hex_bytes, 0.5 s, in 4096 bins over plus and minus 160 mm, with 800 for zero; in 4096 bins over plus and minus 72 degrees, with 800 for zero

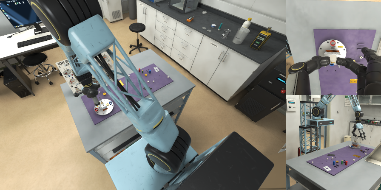R -343 776 540, -1 100 1, -53 -2 85, 14, tips 0 -20 157, 30 94 176, 0 17 159, -30 96 176. Base. Camera 913, 0 80 61, 100 0 0

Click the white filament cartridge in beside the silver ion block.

7FA7F6A907D381A7FEFFF800800800800800800800800800800800800800800800
